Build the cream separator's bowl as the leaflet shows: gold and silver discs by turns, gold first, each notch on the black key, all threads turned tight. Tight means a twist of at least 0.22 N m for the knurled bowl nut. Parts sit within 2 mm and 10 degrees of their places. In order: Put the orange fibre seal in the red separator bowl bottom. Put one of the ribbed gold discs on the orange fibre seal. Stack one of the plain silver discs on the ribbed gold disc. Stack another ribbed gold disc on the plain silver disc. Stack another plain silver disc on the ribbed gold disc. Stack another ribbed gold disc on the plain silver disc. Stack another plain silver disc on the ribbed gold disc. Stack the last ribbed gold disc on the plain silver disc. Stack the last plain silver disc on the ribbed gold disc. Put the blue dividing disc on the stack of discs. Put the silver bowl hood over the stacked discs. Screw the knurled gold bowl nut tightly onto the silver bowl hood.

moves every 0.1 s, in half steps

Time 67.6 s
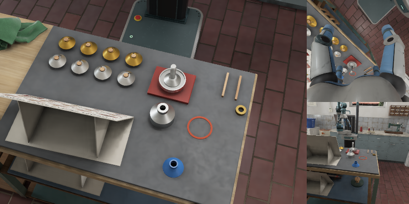C560 R492733518500600500597500476160t500407658i593500658m500593658r407500658e474677585

hold
B504500505
B516500517
B531501534
B544502549
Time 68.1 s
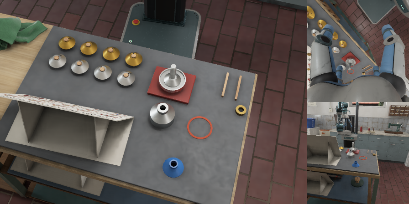C560 R496732511500600499598500481160t500407658i593500658m500593658r407500658e475677576

R503502495 B552503558
B556503561
B555503560
B550503554
B541502543
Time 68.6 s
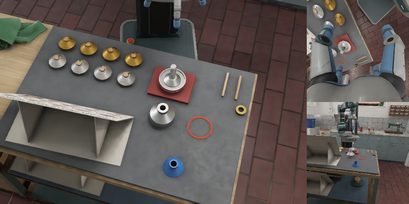C560 R519733481500600500600500504160t500407658i593500658m500593658r407500658e484677541

B528501528
B513500511
R497498505 B507500493
B512500475
R497500496 B522499459
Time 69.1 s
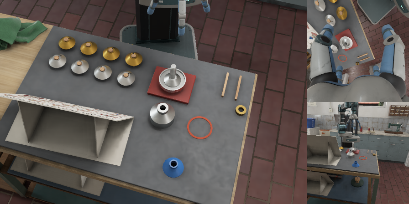C560 R521732470500600500600500504160t500407658i593500658m500593658r407500658e486677530

R497504494 B531499445
B535498437
B536498435
R498500500 B535498438
B531499448
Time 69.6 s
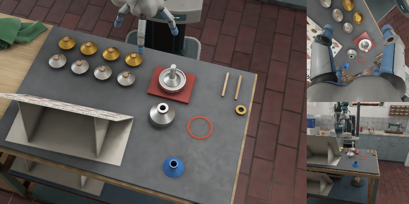C560 R493733451500600500598500481160t500407658i593500658m500593658r407500658e474677519

B523499460
B513500477
R503498504
R504498501
hold
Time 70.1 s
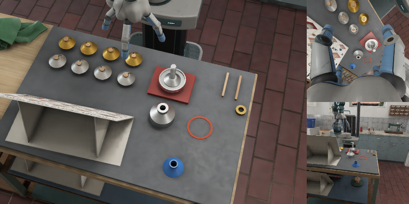C560 R486733448500600500597500476160t500407658i593500658m500593658r407500658e469677515

hold
hold
hold
R510510490500490500500t500511500i490500500m500490500r510500500e488510480
R525524480500480500500t500512500i488500500m500488500r512500500
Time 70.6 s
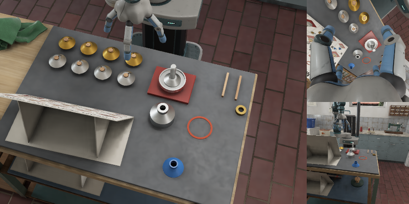C560 R487733447500600500598500478160t500409658i591500658m500591658r409500658e468677513

R538538471500472500500t500511500i489500500m500489500r511500500
R549546463500466498500t500510499i490500499m500490499r510500499
R552550459500464498500t500511500i489500500m500490500r511500500
R550550459500464500500t500511500i489500500m500489500r511500500
R548548461500462500500t500512500i489500500m500489500r511500500
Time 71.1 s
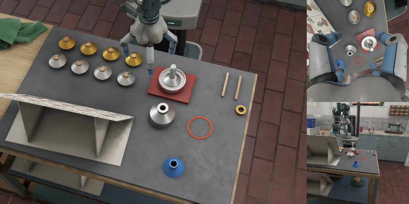C560 R498745438500600501600500508125t500429658i573500658m500573658r427500658e471688498

R550546461498462498500t500511500i489500500m500489500r511500500
R550546459498464498500t500511500i489500500m500489500r511500500
R548546459500464500500t500512500i489500500m500489500r511500500
R550548459500462500500t500512500i489500500m500489500r511500500
R550548459498462498500t500512500i488500500m500488500r512500500
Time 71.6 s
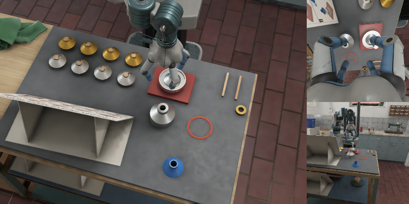C560 R512759426500600501590500544087t500449658i555500658m500555658r445500658e479701483

R548546461498464498500t500512500i488500500m500488500r512500500
R548546459498464500500t500512500i488500500m500488500r512500500
R550548459500464500500t500513500i487500500m500487500r513500500
R550548459500464500500t500506500i487500500m500487500r513500500
R550546459498464498500t500505500i494500500m500494500r506500500
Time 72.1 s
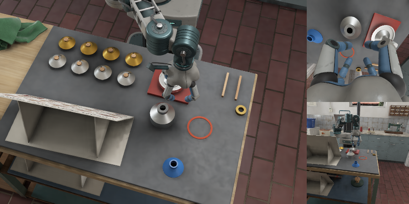C560 R524770416500600501572499569054t500466658i538500658m500539658r462500658e487713469

R550546459498462498500i494500500m500494500r506500500
R548546461498462500500t500505499i494500498m500494498r506500498
R548548459498464500500t500500499i497500500m500497500r503500500
R550548459498464500500t500499500i499500500m500499500r501500500
R548546461498464500500
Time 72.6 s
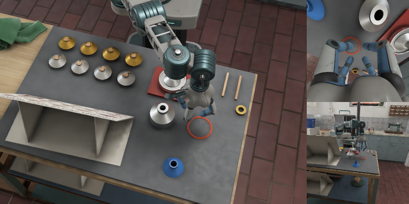C560 R538784404500600501542499591046t500468657i532500658m500533658r468500658e498726456

R543546466498468498500
R532546472498476498500
R515538483498486500500
R505526493498496500500
R500516500
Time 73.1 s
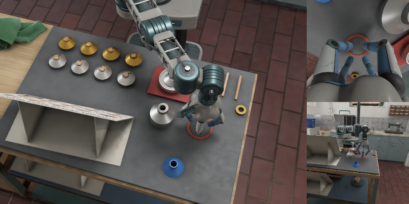C560 R544794400500600500528500596046t500467658i532500658m500533658r468500658e505737450

R498510500
R500506500
hold
hold
R500518500
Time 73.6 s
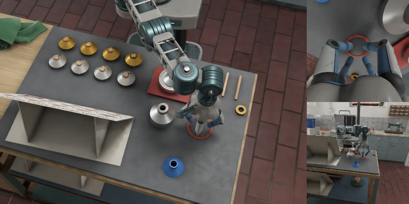C560 R544795400500600500528500596046t500467658i532500658m500533658r468500658e505738450

R500534500
R498538500
R502530500
R522518496
R547506492
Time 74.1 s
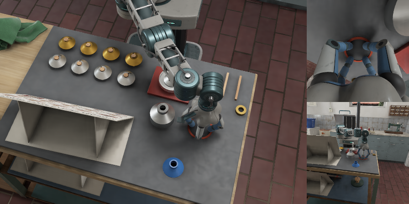C560 R546802399500600500528500596046t500467658i532500658m500533658r468500658e506746450

R567500489
R575500487
R579500487
R581500486
R581500486
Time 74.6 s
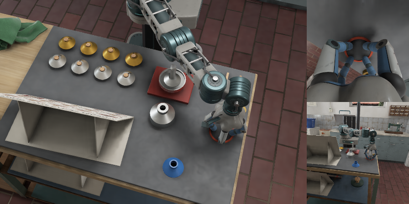C560 R566802395500600501528499596046t500467658i532500658m500533658r469500657e522746446

R575500487
R561500490
R545500492
R528496495497500494500r498500500
R521490494496500489500
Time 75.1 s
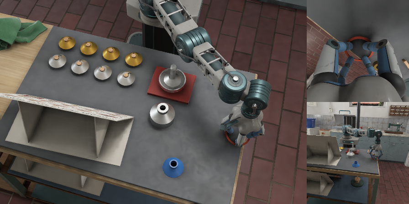C560 R579802393502600500528500596046t500467658i532500658m500533658r468500657e534745445

R527486491493500481500r499500500
R541488489492500477500e485488507
R549492488494500477500e491484508
R544494486494500479500e495486505
R533504490496500487500e500496502
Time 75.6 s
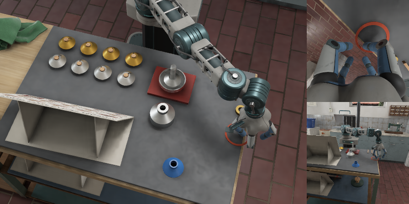C560 R589800390519598495528500596046t500467658i532500658m500533658r467500657e533742446

R519514493e505504503
R513516496e509504503
R513510496e509500503
R511504496e508496501
R512502498
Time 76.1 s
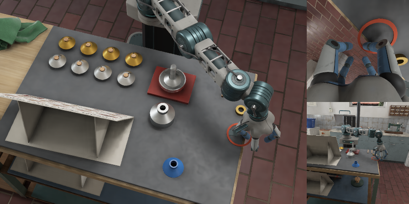C560 R593802389521598494528500596046t500467658i532500658m500533658r467500657e535742447

R512502498
R510500496
R506498497
R502498500500500498500e497488505
R496496503
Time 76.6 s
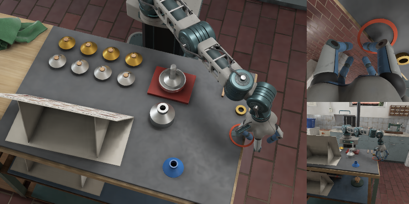C560 R595803388521597494528500596046t500467658i532500658m500533658r467500657e537740447

R488490502500500500500
R482480503501500504500
R479476506502500510500
R467480510505500519500
R459488511507500527500
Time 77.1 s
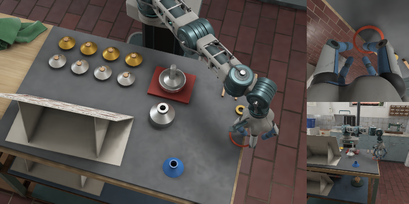C560 R589798390512599496528500596046t500467658i532500658m500533658r467500657e536737447

R463498510506500525500
R473502509506500521500
R483502505504500513500
hold
hold
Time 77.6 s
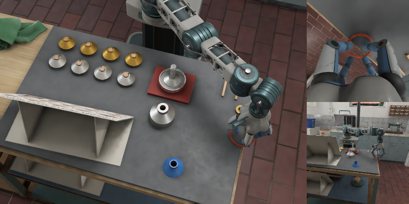C560 R583798391500600500528500596046t500467658i532500658m500533658r467500657e540742447

hold
hold
Rt500497501i505500501m500503501r495500502
Rt500483505i521500504m500518505r477500505
Rt500461505i554500502m500538505r448500502
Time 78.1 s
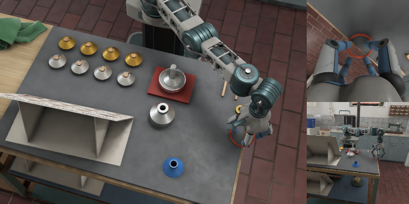C560 R583798391500600500528500596056t500462660i538500659m500537659r461500660e540742447

Rt500449500i577500486m500547501r428500489
Rt500461495i563500482m500545495r437500481
Rt500477494i536500484r462500482
Ri514500491r483500489
Ri512500490m500505498r488500490
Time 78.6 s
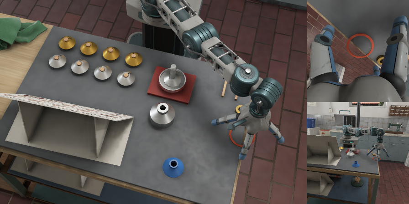C560 R583798391500600500528500596160t500408658i616500645m500592658r384500645e540742447

Ri508500493
R500500500t500512500m500488500
R502502500
R504504499t500511500i501500499m500489500
R506504499t500511499m500490499
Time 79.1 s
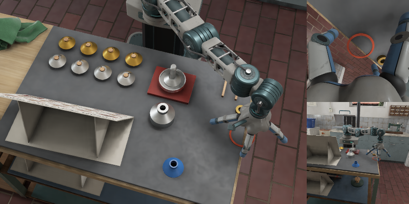C560 R584799391500600500528500596141t500420658i624500638m500581658r376500638e541743447

R506510501t500511500m500489500
R502518502t500511500m500489500
R498522500t500512500m500489500
R498520498t500510500m500489500
R500516500t500505500m500491500
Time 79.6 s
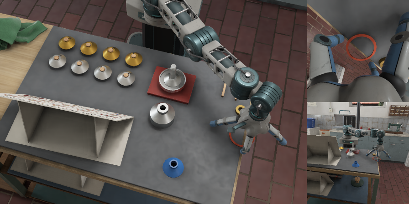C560 R584803391500600500528500596107t500438658i624500638m500564658r376500638e541747447

R502512500t500503500m500496500
Rt500502500m500498500
R500502500t500506500i496500504m500494500r502500502
Ri493500506r504500504
Rm500493500r505500505
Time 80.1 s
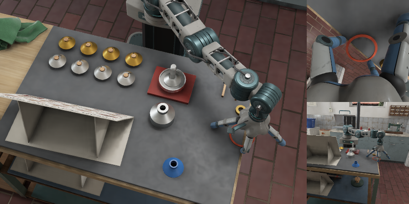C560 R585805391500600500528500596094t500444658i619500642m500557658r379500640e542749448

Rt500500499i495500504m500496500r507500505
Rt500498500i495500503m500499500r507500505
Rm500501500r504500503
Rt500498500i499500500m500502499
R498500500i503500498m500502500r498500499
Rt500499500i504500497m500502500r497500498
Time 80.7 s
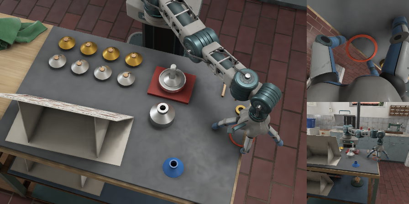C560 R584805391500600500528500596095t500442657i615500645m500556657r385500645e542749448

Rt500499500i504500497m500502500r497500497
Ri503500498r497500497
Ri503500498r497500498
Rt500499500r497500498
R500500500i502500499
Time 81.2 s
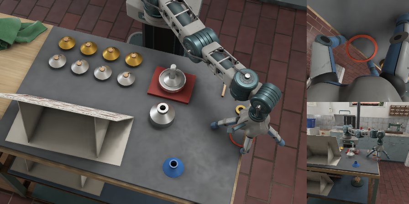C560 R584805391500600500528500596097t500442657i620500642m500557657r380500641e541749448

R502500500r499500499
Ri501500499r498500498
Ri501500499
Rt500499500i503500497m500502500r497500498
hold
Ri502500498
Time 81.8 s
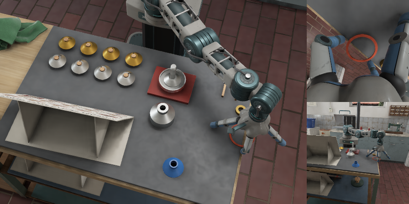C560 R585805391500600500528500596100t500440657i624500638m500559657r376500639e542749448

hold
hold
Rt500505500m500496500
hold
Rt500505500
Rt500504500m500496500
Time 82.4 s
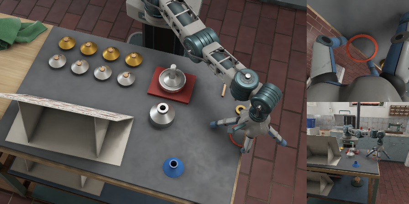C560 R585805391500600500528500596092t500445657i624500638m500556657r376500638e542749448

Rt500504500
Rt500504500m500497500
Rt500503500m500497500
Rm500497500
Rm500497500
Rt500501500m500497500
Rt500502501m500497500
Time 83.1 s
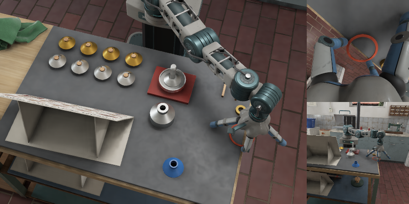C560 R585805391500600500528500596083t500450657i624500638m500552658r376500638e542749448

hold
hold
Rt500503499
Rt500501499
Rt500500499
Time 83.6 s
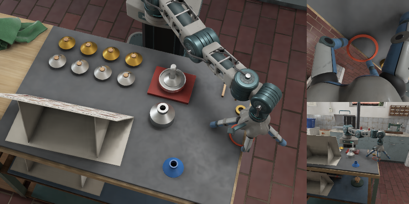C560 R585805391500600500528500596082t500451658i624500638m500552658r376500638e542749448

R498492500
R496472503500502500500
R489456508500506500500t500501500
R471452521500516500500t500502500
R453456532500528500500t500503500
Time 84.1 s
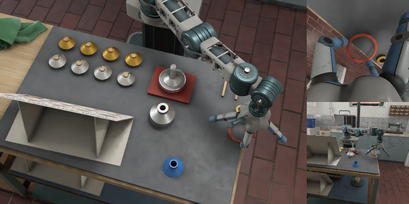C560 R582797393500600499533501594082t500450657i624500638m500551658r376500638e538742448

R438456543502534500500
R435456548502536500500e426442543
R433456550502538500500
R431456550502538500500
R431456548502538500500
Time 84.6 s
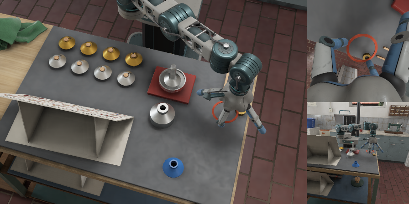C560 R566786405500600499562501578082t500451658i624500638m500552658r376500638e519731459

R433456548502540502500
R433456548502540502500
R435456548502538500500
R433456548502538500500
R433456548502538502500
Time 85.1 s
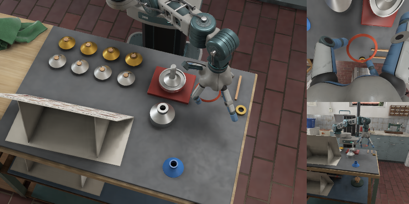C560 R549774418501600499586500552082t500451658i624500638m500552658r376500638e504719474

R433456548502538502500e454394565
R431462548502538500500e449392570
R426470553500538502500
R424484553502538502500
R426494553502538502500
